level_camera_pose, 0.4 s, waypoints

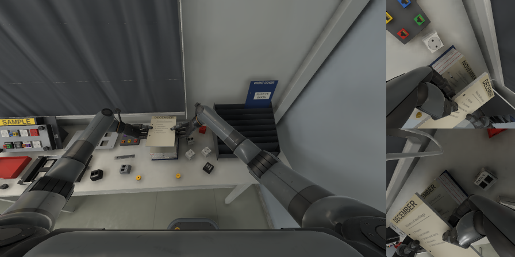R -112 575 462, -98 2 -19, 1 100 6, 3, tips 16 34 125, 24 54 126, 6 54 126, -13 54 121. L -242 569 466, 100 -6 8, -5 -99 -11, 0, tips 17 -37 124, 24 -54 124, 6 -53 124, -13 -53 121. Base. Head 0 50. Camera 722, 0 77 64, 100 0 0
R472644366402502481501600506003t500500500i500500500m500500500r500500500 L440642367600494508495401489000t500500500i500500500m500500500r500500500 B500500500 E500500

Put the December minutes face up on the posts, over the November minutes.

R472644366402502481501600506000t505534483i499483490m500491494r500495498 L440642367600494508495401489005t500503500i500496500m500496500r500498500
